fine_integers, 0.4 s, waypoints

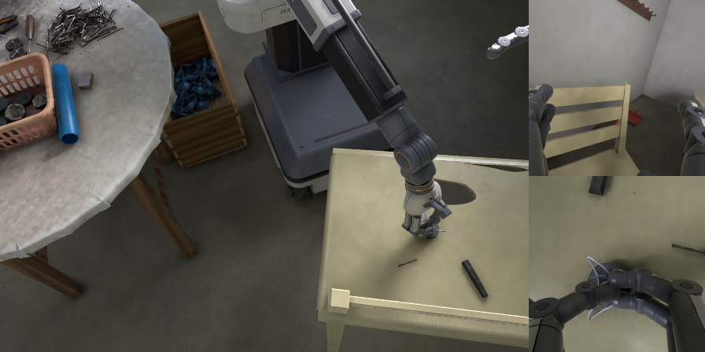R 652 -3 448, 39 11 -92, 27 -96 0, 0, tips 0 -6 128, 12 1 130, -12 2 130. L 627 90 930, 56 -83 -4, -82 -56 14, 126, tips 0 75 145, 12 -74 147, -12 -74 147. Camera 952 -384 1487, -49 5 -87, 31 95 -12
65187,-266,44824,-29954,-4119,-6260,0,0,-557,12842,1151,86,12974,-1151,161,12960,62696,9000,92985,16924,-7535,15130,12610,0,7515,14544,1151,-7410,14652,-1151,-7410,14652

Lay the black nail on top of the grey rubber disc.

65229,-253,44890,-29941,-4113,-6254,2384,0,-2133,13021,1151,2005,13076,-1151,1966,13080,62695,8989,92988,16925,-7539,15131,12610,0,7516,14543,1151,-7410,14652,-1152,-7410,14652
